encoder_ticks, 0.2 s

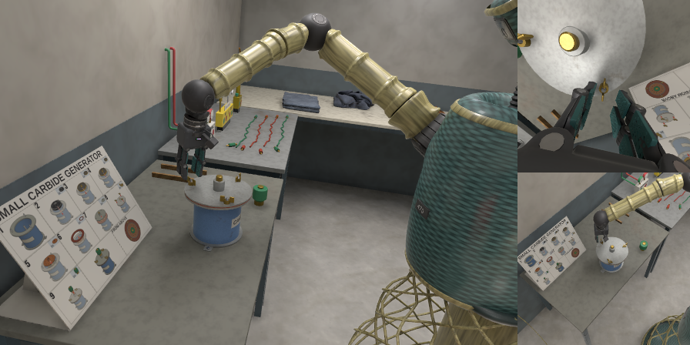R joints 127 33 45 97 -70 -69 -75, 807 -223 205, 10 -14 -99, 83 55 0, 35. Torso joints 567. Camera 699 770 660, -9 -91 -41, -99 5 10
3494,2424,2555,3148,1251,1264,1197,35,567

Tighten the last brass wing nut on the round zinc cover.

3462,2457,2594,3123,1320,1250,1119,36,566
